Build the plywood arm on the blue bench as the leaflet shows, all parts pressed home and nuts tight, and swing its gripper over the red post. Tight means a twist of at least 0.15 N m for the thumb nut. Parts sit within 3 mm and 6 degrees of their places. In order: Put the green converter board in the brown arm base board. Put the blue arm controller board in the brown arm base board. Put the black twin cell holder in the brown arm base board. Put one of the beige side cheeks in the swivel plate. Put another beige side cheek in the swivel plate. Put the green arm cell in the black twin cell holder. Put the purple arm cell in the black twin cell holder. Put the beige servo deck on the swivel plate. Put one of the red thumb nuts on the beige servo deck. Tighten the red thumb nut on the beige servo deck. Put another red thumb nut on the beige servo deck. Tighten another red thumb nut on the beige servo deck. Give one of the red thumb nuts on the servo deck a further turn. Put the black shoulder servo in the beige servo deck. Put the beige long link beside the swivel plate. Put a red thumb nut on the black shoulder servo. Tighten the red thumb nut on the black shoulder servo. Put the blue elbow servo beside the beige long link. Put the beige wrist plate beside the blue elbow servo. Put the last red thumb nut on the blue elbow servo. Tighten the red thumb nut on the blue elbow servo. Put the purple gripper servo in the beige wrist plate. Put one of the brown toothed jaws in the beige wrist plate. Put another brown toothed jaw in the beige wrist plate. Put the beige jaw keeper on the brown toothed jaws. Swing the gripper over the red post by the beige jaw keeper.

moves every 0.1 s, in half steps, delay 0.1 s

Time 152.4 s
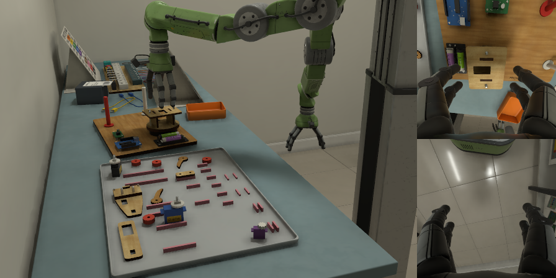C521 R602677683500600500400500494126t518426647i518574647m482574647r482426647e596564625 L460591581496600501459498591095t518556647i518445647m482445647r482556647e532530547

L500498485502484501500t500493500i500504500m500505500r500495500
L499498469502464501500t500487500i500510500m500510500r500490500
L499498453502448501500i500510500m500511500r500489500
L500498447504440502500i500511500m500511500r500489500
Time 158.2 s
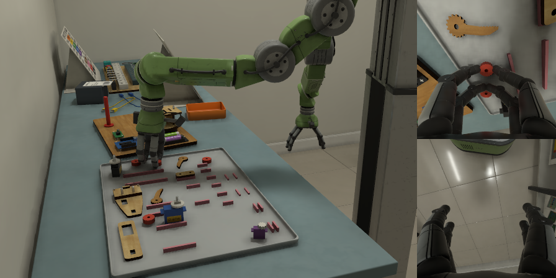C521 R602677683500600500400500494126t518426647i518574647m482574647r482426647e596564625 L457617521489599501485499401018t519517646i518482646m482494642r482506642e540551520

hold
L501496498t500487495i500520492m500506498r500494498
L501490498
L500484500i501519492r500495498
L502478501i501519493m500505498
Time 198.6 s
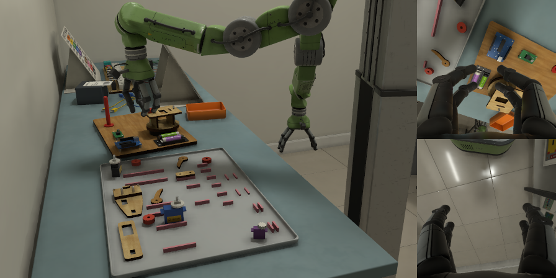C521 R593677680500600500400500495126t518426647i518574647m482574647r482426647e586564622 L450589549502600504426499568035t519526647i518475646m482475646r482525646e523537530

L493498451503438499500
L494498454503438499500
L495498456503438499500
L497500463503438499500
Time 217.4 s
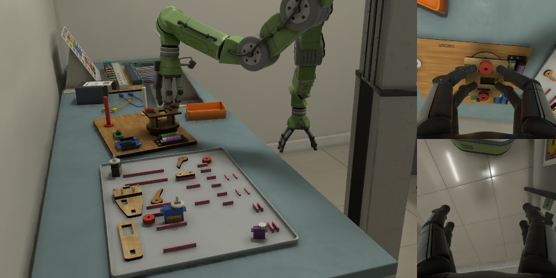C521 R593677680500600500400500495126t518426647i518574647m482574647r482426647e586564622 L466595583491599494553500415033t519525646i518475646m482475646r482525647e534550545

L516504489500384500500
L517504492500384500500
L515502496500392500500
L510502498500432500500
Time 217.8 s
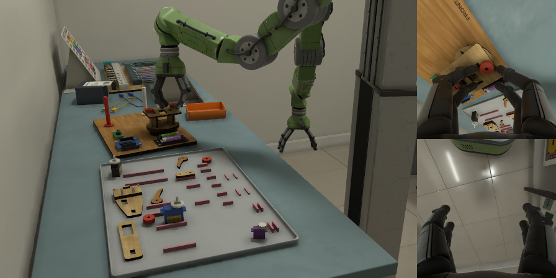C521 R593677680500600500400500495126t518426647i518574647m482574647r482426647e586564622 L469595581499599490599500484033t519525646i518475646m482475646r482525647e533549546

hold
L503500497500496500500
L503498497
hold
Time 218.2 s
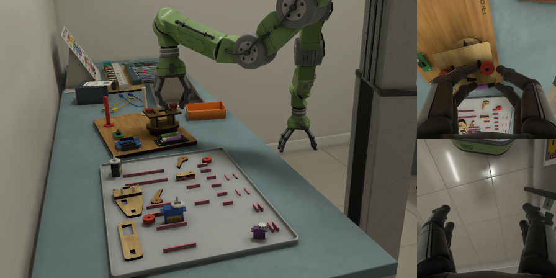C521 R593677680500600500400500495126t518426647i518574647m482574647r482426647e586564622 L470596581502599490599500515033t519525646i518475646m482475646r482525647e532549546

hold
Lt500498500i500502500m500502500r500497500
Lt500493500i500507500m500508500r500492500
Lt500499500i500501500m500501500r500498500
Lt500495499i500508498m500508498r500492498
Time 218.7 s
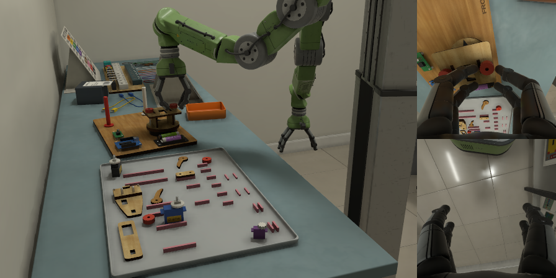C521 R593677680500600500400500495126t518426647i518574647m482574647r482426647e586564622 L470596581502599490599500515026t519521646i518478646m482479646r482521647e532549546

Lt500497500i500502500m500503500r500497500
Li500503501m500504501r500496501
Lt500502501i500497501m500502501r500497501
Lt500499499i500502499m500502499r500498499
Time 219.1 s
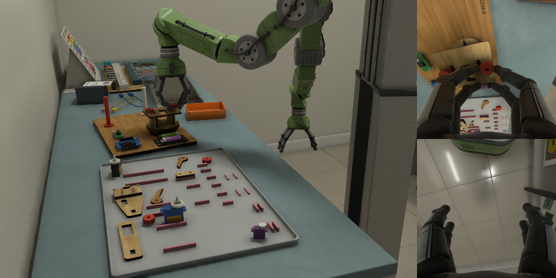C521 R593677680500600500400500495126t518426647i518574647m482574647r482426647e586564622 L470596581502599490599500515022t519519646i518481646m482482647r482517647e532549546

Lt500493497i500510496m500509496r500491495
Lt500486495i500519493m500517493r500483492
Lt500486495i500519493m500517493r500483493
Lm500511496r500489496
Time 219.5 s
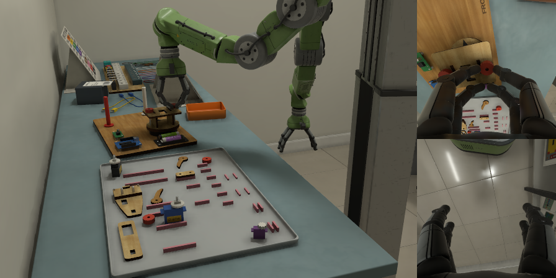C521 R593677680500600500400500495126t518426647i518574647m482574647r482426647e586564622 L470596581502599490599500515018t519517646i518483645m482493642r482506642e532549546

hold
hold
L501498498500504500500
L498498499500524500500
L495498498502548501500
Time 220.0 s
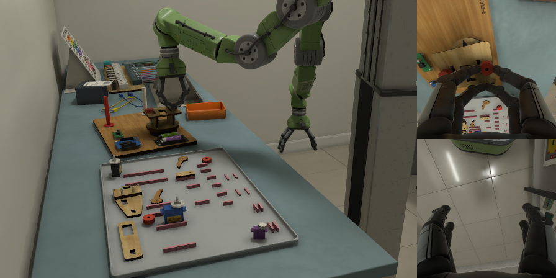C521 R593677680500600500400500495126t518426647i518574647m482574647r482426647e586564622 L470596581502599489599499512018t519517646i518483645m482493643r482505642e532549546

L491498500502578501500
L488498503500602500500
L488498508500614500500
L489498510500616500500
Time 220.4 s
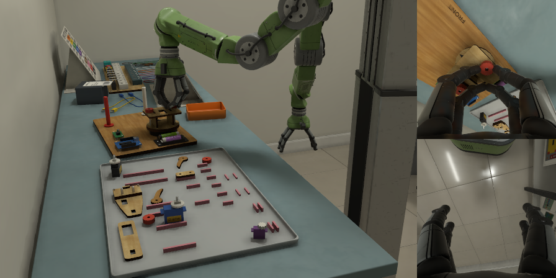C521 R593677680500600500400500495126t518426647i518574647m482574647r482426647e586564622 L467596581496599491588499452018t519517646i518483645m482493643r482505642e533549546

L492498512500616500500
L496498514500616500500
L500498515500614500500
L503498517500614500500
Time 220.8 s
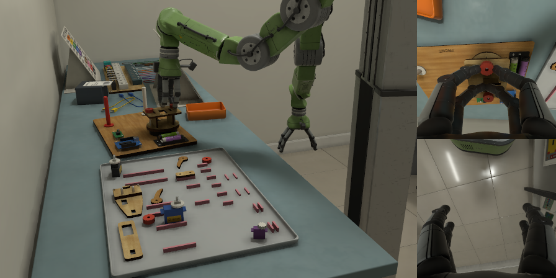C521 R593677680500600500400500495126t518426647i518574647m482574647r482426647e586564622 L465596585490599497522499402018t519517646i518483645m482493643r482505642e534549545

L509498515500616500500
L511498514501616498500
L514500513501616498500
L517500510501614498500
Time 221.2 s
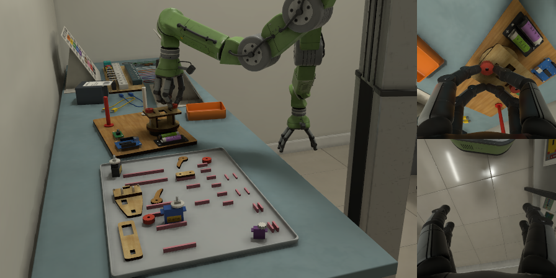C521 R593677680500600500400500495126t518426647i518574647m482574647r482426647e586564622 L466596588491599505441499419018t519517646i518483645m482493643r482505642e535550544

L519498506501614498500
L521498503500616500500
L522498499500616500500e497500497
L520498494501616498500e495498498
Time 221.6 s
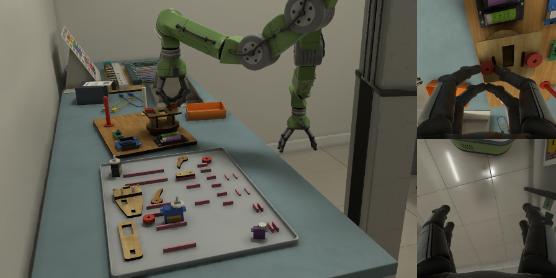C521 R593677680500600500400500495126t518426647i518574647m482574647r482426647e586564622 L469596590498600509400498491018t519518646i518484645m482493643r482505642e535549544

L519500491501616498500e493494501
L518500488500614500500
L515498485500614500500
L513498482498616499500
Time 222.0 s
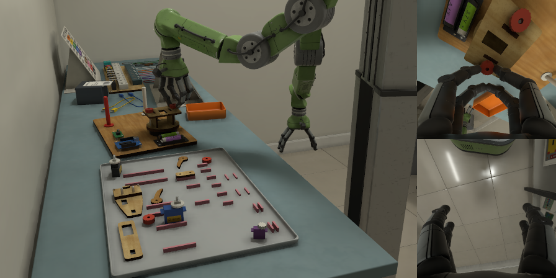C521 R593677680500600500400500495126t518426647i518574647m482574647r482426647e586564622 L473596589506600508427499568018t519518646i518484645m482493643r482505642e534548544

L509500480498616499500
L505500480500616500500
L503498479500616500500
L498498479500616500500
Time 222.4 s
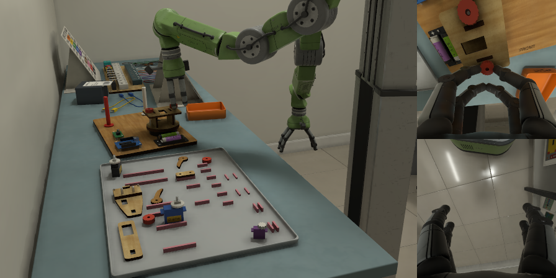C521 R593677680500600500400500495126t518426647i518574647m482574647r482426647e586564622 L474596585509600500503499600018t519518646i518484645m482493643r482505642e533545544

L495500482500616500500
L491498485500608500500
L495498491498568499500
L500498496500526500500
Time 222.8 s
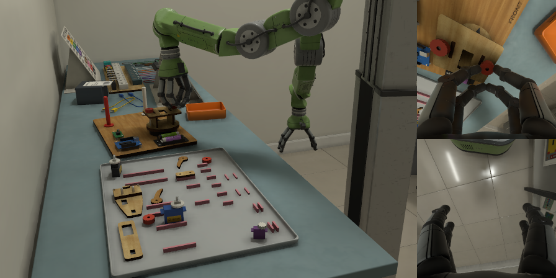C521 R593677680500600500400500495126t518426647i518574647m482574647r482426647e586564622 L473596582507600493573500568018t519518646i518484645m482493643r482505642e533541545

hold
hold
Lt499490496i500513495m500506497r500494497
Lt500496499i500504499m500502499r500498499
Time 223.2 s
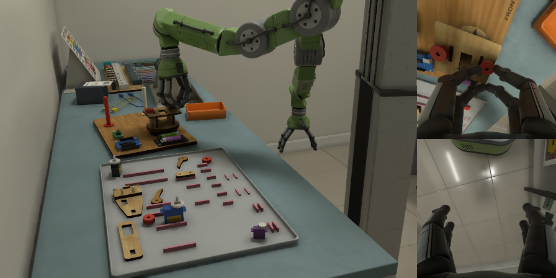C521 R593677680500600500400500495126t518426647i518574647m482574647r482426647e586564622 L473596582507600493576499565018t519517646i518483646m482493643r482505642e533541545

Lt500501500i500499500m500499500r500501500
L503498497502494501500i500499500m500499500r500501500
L504496502500474500500t500502500i500499500m500498500r500502500
L506492505498450499500t500502500i500498500m500498500r500502500
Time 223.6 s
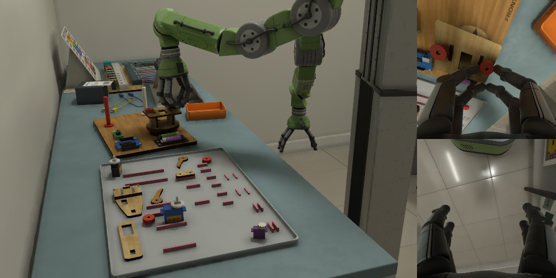C521 R593677680500600500400500495126t518426647i518574647m482574647r482426647e586564622 L473596582507600494574499568022t519519646i518481646m482492643r482507642e533541545

L509494510500422500500t500506500i500495500m500492501r500508501
L508496512500398500500t500507500i500493500m500487502r500513503
L505498513500386500500t499504500i500495500m500487503r500514503
L503498512499384502500i500498500m500490502r500511502
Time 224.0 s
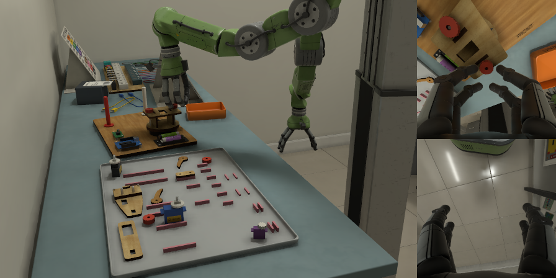C521 R593677680500600500400500495126t518426647i518574647m482574647r482426647e586564622 L474595585510600498521500598033t519525646i518476646m482483644r482516644e533542545

L501498513500384500500r500507501
L496498514502384501500m500497501r500504501
L493500510502384501500
L490500509500386500500r500501501
